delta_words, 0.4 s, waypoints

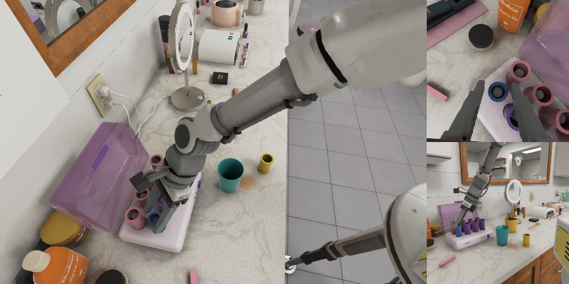R -131 506 174, -44 85 -29, -55 0 84, 42. Camera 1484, 1 79 61, 100 -1 0

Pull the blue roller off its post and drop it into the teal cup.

R down 11 tipaway 0
